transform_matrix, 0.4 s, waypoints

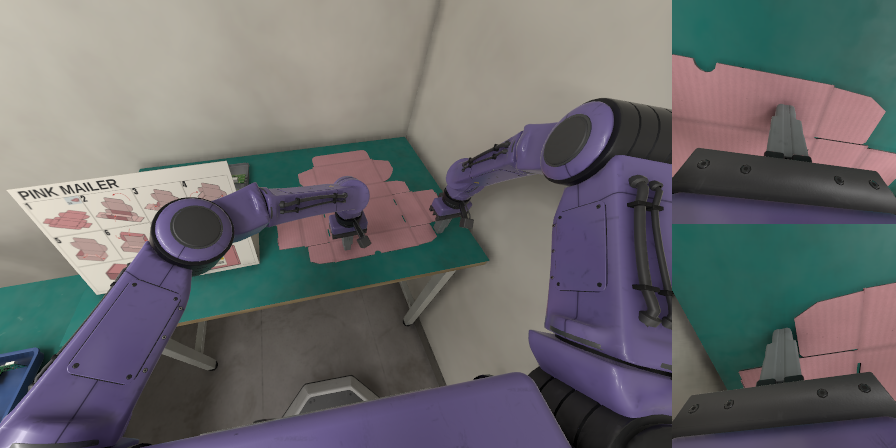R 533 -408 812, 0 0 -100, -7 100 0, 0. L 516 -107 815, 0 0 -100, -7 100 0, 0. Base. Head -9 52. Camera 122 -11 1422, 61 -10 -78, -16 -99 0
right matrix: -0.998 -0.067 0.000 0.533 -0.067 0.998 0.000 -0.408 0.000 0.000 -1.000 0.812; gripper: 0.000
left matrix: -0.998 -0.069 0.004 0.516 -0.069 0.998 -0.002 -0.107 -0.004 -0.002 -1.000 0.815; gripper: 0.000
base: 0.000 0.000 0.000
head: -0.160 0.902

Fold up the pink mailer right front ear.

right matrix: -0.998 -0.066 -0.004 0.533 -0.066 0.998 0.003 -0.400 0.004 0.003 -1.000 0.810
left matrix: -0.998 -0.068 0.001 0.517 -0.068 0.998 0.001 -0.108 -0.001 0.001 -1.000 0.812
